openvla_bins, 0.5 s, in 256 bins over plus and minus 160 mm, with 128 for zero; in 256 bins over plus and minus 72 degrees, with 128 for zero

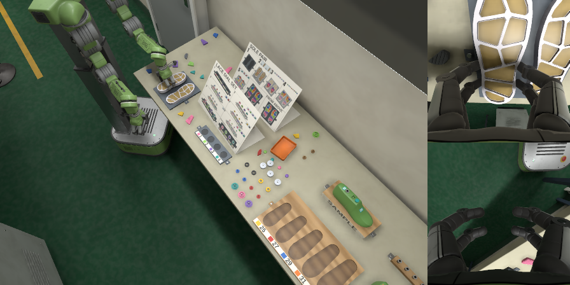R -398 -82 1828, 8 47 88, 17 -87 45, 42, tips 18 -29 131, 18 29 131, -18 29 131, -18 -29 131. L -280 -361 1991, 8 47 88, 58 69 -42, 57, tips 18 36 146, 18 -37 146, -18 -37 147, -18 38 147. Base. Camera 1593, -8 -47 -88

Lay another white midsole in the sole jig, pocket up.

128 128 128 128 128 128 86 128 128 128 128 128 128 128 128 128 128 128 128 129 134 137 128 128 128 86 128 128 128 128 128 128 128 128 128 128 128 128 128 128 128
